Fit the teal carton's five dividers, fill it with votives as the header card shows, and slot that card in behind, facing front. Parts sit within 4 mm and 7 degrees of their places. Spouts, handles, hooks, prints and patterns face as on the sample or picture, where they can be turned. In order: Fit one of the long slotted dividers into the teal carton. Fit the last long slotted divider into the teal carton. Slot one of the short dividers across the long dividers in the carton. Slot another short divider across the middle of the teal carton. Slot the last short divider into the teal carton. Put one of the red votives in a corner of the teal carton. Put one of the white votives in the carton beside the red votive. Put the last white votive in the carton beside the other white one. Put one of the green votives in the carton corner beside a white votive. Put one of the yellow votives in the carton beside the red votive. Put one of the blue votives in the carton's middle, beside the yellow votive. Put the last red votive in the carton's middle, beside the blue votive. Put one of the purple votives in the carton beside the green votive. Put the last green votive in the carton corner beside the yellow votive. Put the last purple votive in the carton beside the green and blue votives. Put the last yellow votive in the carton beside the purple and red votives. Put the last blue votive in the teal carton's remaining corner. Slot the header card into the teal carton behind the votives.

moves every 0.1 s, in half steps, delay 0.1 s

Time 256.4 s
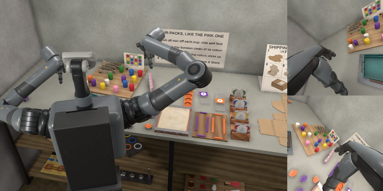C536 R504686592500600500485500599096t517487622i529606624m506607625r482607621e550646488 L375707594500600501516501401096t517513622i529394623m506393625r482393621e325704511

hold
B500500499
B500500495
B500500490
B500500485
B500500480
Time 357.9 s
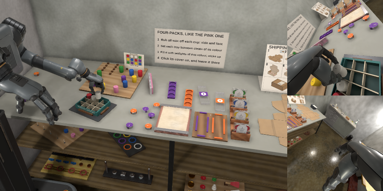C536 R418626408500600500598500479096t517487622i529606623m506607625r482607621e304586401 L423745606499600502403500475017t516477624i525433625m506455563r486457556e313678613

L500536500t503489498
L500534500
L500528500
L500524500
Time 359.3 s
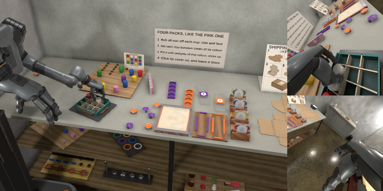C536 R418626408500600500598500479096t517487622i529606623m506607625r482607621e304586401 L423755606499600502403500475019t517479624i525431625m506455563r486457556e314682609

L501482502t500504500i500496500
L500466504
L496458522500496500500t500502500m500500501r500500501
L494460548500492500500i500498500m500501505r500501505
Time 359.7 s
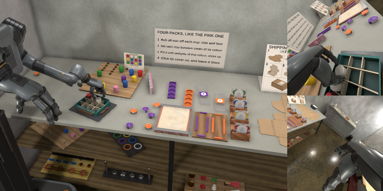C536 R418626408500600500598500479096t517487622i529606623m506607625r482607621e304586401 L423750607499600502403500475025t517483624i526427625m506455563r486457556e313679612

L489472578500488500500i500497500m500502507r500503506e488468529
L487484600500484500500m500502508r500502507e491468530
L486492611500482500500m500500506r500501505
L488496610500482500500m500499504r500500504
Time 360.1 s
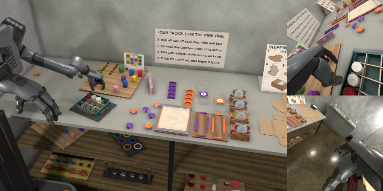C536 R418626408500600500598500479096t517487622i529606623m506607625r482607621e304586401 L421745622499600502406500467026t517483624i526425625m506457570r487460562e311674616

L485498609500484500500m500499503
L485498609502484499500
L485498609502482499500
L485498609500482500500
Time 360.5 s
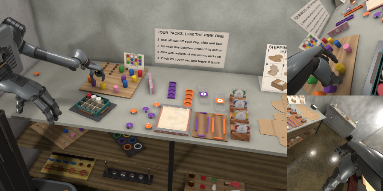C536 R418626408500600500598500479096t517487622i529606623m506607625r482607621e304586401 L418744648499600501411500454026t517483624i526424625m506456575r487460566e312669622

L485498609500484500500
L487498609502484499500e523480522
L488500606502484499500e527484522
L486502602502484499500e531488520
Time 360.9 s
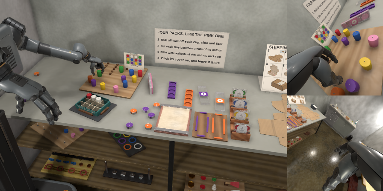C536 R418626408500600500598500479096t517487622i529606623m506607625r482607621e304586401 L415744669500600501417500444026t517483624i526424625m506456575r487460566e315665625

L487506586503486501500
L491508568503488501500
L494514544
L496514522500496500500
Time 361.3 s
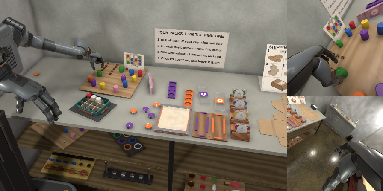C536 R418626408500600500598500479096t517487622i529606623m506607625r482607621e304586401 L412745689500600501424501436026t517483624i526424625m506456575r487460566e323664629

L497508508
hold
hold
L503510496
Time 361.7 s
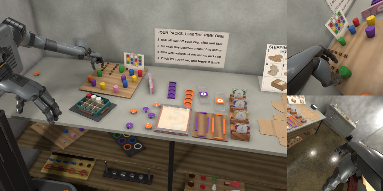C536 R418626408500600500598500479096t517487622i529606623m506607625r482607621e304586401 L412747691500600501424500435026t517483624i526424625m506456575r487460566e324664629

L506522494
L506528494502502499500
L504528498t500497500i500504500
L501526497t500495500i500506500
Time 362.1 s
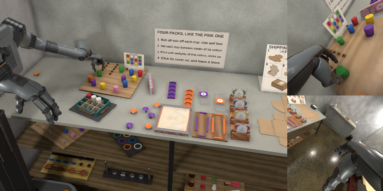C536 R418626408500600500598500479096t517487622i529606623m506607625r482607621e304586401 L413751690500600502424501435026t517483624i526424625m506456575r487460566e327668627

L500518500t500495500i500507500
L498508501t500495500i500507500
L500502500t500496500i500507500
Lt500499499i500503499
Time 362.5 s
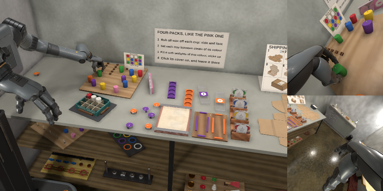C536 R418626408500600500598500479096t517487622i529606623m506607625r482607621e304586401 L413755690500600502424501435019t517479624i526431626m506456575r487460566e328669627

Lt501495499i500507498m500500499r500500499
Lt501490498i499510497m500500497r500500497
Lt501488498i499510497
Lt501488498i499511497m500500497r500500497
Lm500500497r500500497
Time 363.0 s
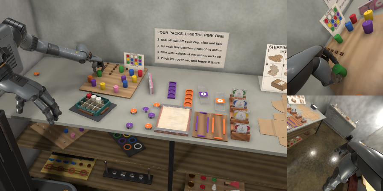C536 R418626408500600500598500479096t517487622i529606623m506607625r482607621e304586401 L413755690500600502424501435017t516478623i525433625m506456572r487460564e328669627

L500496500m500500497
L499482498m500500497r500500497
L500464496
L503442485500502500500t503488498m500500497r500499497
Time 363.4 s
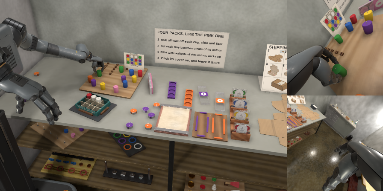C536 R418626408500600500598500479096t517487622i529606623m506607625r482607621e304586401 L413753690500600502424501435017t516478623i525433625m506456569r487460561e327668627

L508426464498504501500
L514434436498508501500
L518454414500512500500t502489498m500500497r500499499
L520476401500514500500
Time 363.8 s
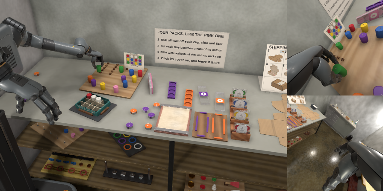C536 R418626408500600500598500479096t517487622i529606623m506607625r482607621e304586401 L415739680500600502421501439017t516478624i525433625m506456566r487459558e317663628

L521490398500516500500
L522500396497516499500m500499499r500499499e487510489
L522504396497516499500e492512489
L522504396498516501500e497518486
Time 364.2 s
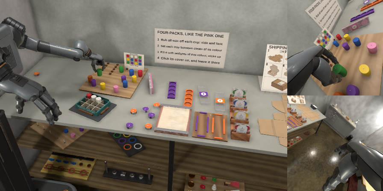C536 R418626408500600500598500479096t517487622i529606623m506607625r482607621e304586401 L420737658500600502415501448017t516478624i525433625m506456563r486458557e314665625

L524502395500514500500e501522484
L524504395500514500500
L522504396500516500500
L522502396500516500500
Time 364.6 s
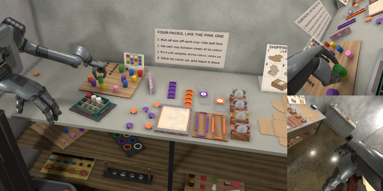C536 R418626408500600500598500479096t517487622i529606623m506607625r482607621e304586401 L424737638500600502410501456017t516478624i525433625m506455563r486457556e314669622

L522502396500516500500
L521506398498514501500
L519508404498514501500e523524488
L517510416497512499500e521520489
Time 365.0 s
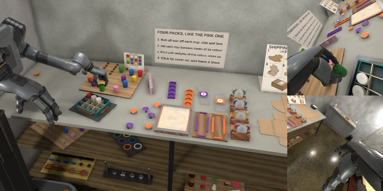C536 R418626408500600500598500479096t517487622i529606623m506607625r482607621e304586401 L429738616500600503406501467017t516478624i525433625m506455563r486457556e317675618

L514512436500510500500
L506516460500506500500
L503516480
L501510493
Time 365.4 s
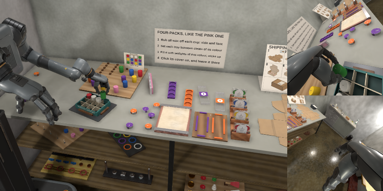C536 R418626408500600500598500479096t517487622i529606623m506607625r482607621e304586401 L432742601500600502404501474017t516478624i525433625m506455563r486457556e321680615

L501502497500502500500
hold
hold
L500512500
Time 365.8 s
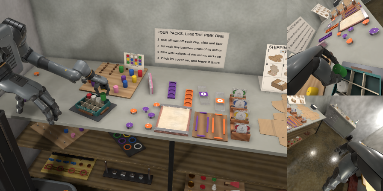C536 R418626408500600500598500479096t517487622i529606623m506607625r482607621e304586401 L432742600500600502403501474017t516478624i525433625m506455563r486457556e322680615

L498524501
L498532501
L500534500
L500534500
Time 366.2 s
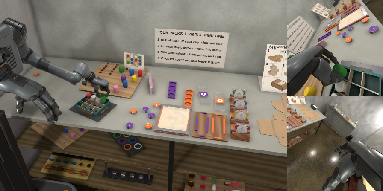C536 R418626408500600500598500479096t517487622i529606623m506607625r482607621e304586401 L432748601500600502403501474017t516478624i525433625m506455563r486457556e322682613

L498528501
L500522500
L500518500
L500510500
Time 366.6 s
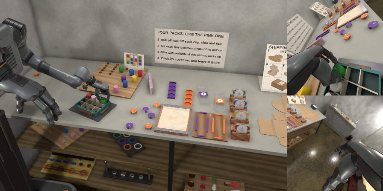C536 R418626408500600500598500479096t517487622i529606623m506607625r482607621e304586401 L432753601500600502403501474017t516478624i525433625m506455563r486457556e323683611

hold
L500500500
hold
Lt502491499i499508498
Lt501497500i500503500
L500502500t500501500i500499500
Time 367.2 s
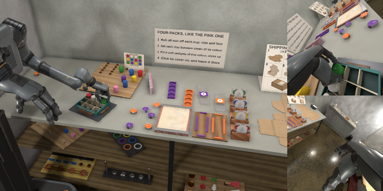C536 R418626408500600500598500479096t517487622i529606623m506607625r482607621e304586401 L432755601500600502403501474017t516478624i525433625m506455563r486457556e323684610

Lt500501500i500499500
Lt500502500i500498500
Lt500502500i500498500
L498496501t500504500i500497500
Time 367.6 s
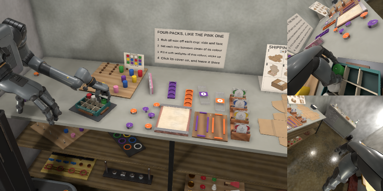C536 R418626408500600500598500479096t517487622i529606623m506607625r482607621e304586401 L432755601500600502403501474021t516480624i526431625m506455563r486457556e323684610

L498482501t500503500i500497500m500500501
L500466504t500501500i500497500m500501504r500501503
L505456522500496500500r500501504
L506456546500492500500i500498500m500500506r500502506
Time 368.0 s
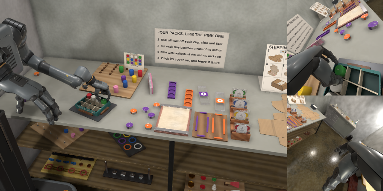C536 R418626408500600500598500479096t517487622i529606623m506607625r482607621e304586401 L432750602501600502403501474025t516483624i526427625m506456566r487458558e322682613

L509470577500488500500i500498500m500500506r500501505e502474530
L509486599498484501500m500500506r500501505e507474530
L506494610498482501500m500500504r500500504e504478525
L494498609500480500500m500500503e499482519
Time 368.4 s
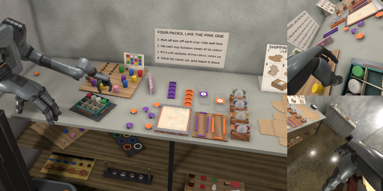C536 R418626408500600500598500479096t517487622i529606623m506607625r482607621e304586401 L434744619500600501407501464025t516483624i526425625m506456573r487460564e323677619

L477498603500480500500
L464498594500480500500
L461502577500480500500
L464510560500484500500
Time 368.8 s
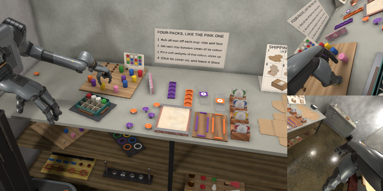C536 R418626408500600500598500479096t517487622i529606623m506607625r482607621e304586401 L428744640500600501413500451025t516483624i526425625m506456575r487459566e319673621

L476516535500490500500
L489518517
L498512505
hold
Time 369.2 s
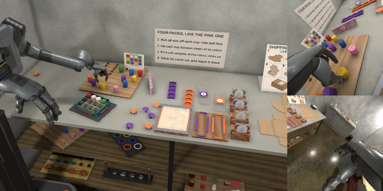C536 R418626408500600500598500479096t517487622i529606623m506607625r482607621e304586401 L424747647500600500416500446025t516483624i526425625m506456575r487459566e318674620

hold
hold
L500508500502500499500
L501520502
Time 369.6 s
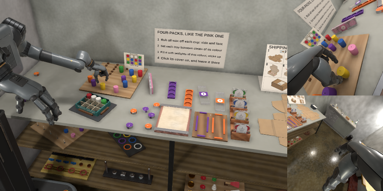C536 R418626408500600500598500479096t517487622i529606623m506607625r482607621e304586401 L424747647500600501416500446025t516483624i526425625m506456575r487459566e318674620

L501526502502498499500
L500526500t500496500i499505500
L500522500t500494500i499507500
L498516501i499507500
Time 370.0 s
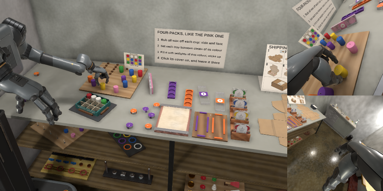C536 R418626408500600500598500479096t517487622i529606623m506607625r482607621e304586401 L424753648500600502417501445023t516481624i526428625m506456575r487459566e319677617

Lt500495500i499507500
L500502500t501499500i500504499
Lt501495499i499507498m500500499r500500499
Lt501490498i499510497m500500497r500500497
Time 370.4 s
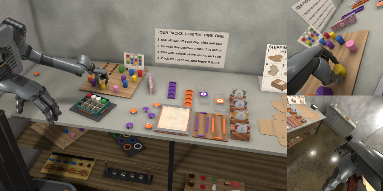C536 R418626408500600500598500479096t517487622i529606623m506607625r482607621e304586401 L424754648500600502417501445018t516479624i525433625m506456575r487459566e320678617

Lt501488497i499511497
Lt501488498i499512497m500500497r500500497
Lt502488498m500500497r500500497
Lm500500497
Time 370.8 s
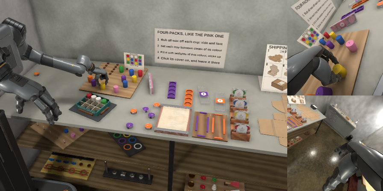C536 R418626408500600500598500479096t517487622i529606623m506607625r482607621e304586401 L424754648500600502417501445016t515477623i525433625m506456571r487459563e320678617

L500498500t503489498m500500497r500500497
L498484496500502500500
L492468489500504500500m500500497r500499497
L478456467500512500500
